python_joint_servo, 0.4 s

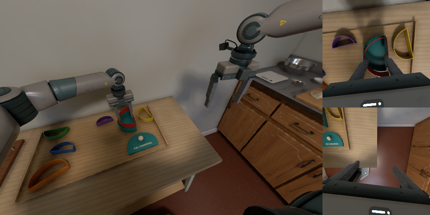R joints -20 133 22 121 -56 68 -140, 466 -361 282, 0 0 -100, 0 -100 0, 128. L joints 89 19 -96 80 -90 84 72, 683 73 77, 0 0 -100, 19 -98 0, 62. Torso joints 724. Base. Camera 138 -21 597, 73 -17 -66, -23 -97 0
right.servo_j([-0.345, 2.317, 0.390, 2.111, -0.974, 1.188, -2.440])
right.gripper.move(0.128)
left.servo_j([1.561, 0.335, -1.668, 1.393, -1.566, 1.470, 1.253])
left.gripper.move(0.062)
torso.move(0.724)
base.move(0.000, 0.000, 0.000)

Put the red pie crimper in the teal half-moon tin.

left.servo_j([1.551, 0.346, -1.668, 1.388, -1.568, 1.460, 1.246])
left.gripper.move(0.066)
